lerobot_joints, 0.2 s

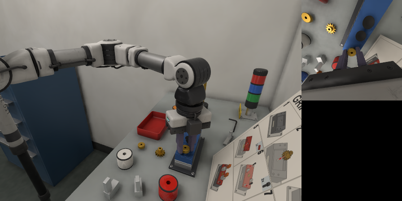R joints -37 90 91 99 90 88 -156, 749 -116 77, 0 -1 -100, 100 7 0, 24. Torso joints 627. Base. Camera 594 -459 409, 14 89 -44, 99 -17 -2
{"j1.pos": -36.9, "j2.pos": 90.2, "j3.pos": 91.2, "j4.pos": 99.2, "j5.pos": 90.0, "j6.pos": 88.3, "j7.pos": -156.5, "grip.pos": 22, "t1.pos": 627.4, "forward.pos": 0.0, "left.pos": 0.0, "turn_left.pos": 0.0}

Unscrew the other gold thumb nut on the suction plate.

{"j1.pos": -37.0, "j2.pos": 90.2, "j3.pos": 91.2, "j4.pos": 99.2, "j5.pos": 90.1, "j6.pos": 88.3, "j7.pos": -156.3, "grip.pos": 36, "t1.pos": 627.4, "forward.pos": 0.1, "left.pos": 0.0, "turn_left.pos": 0.0}
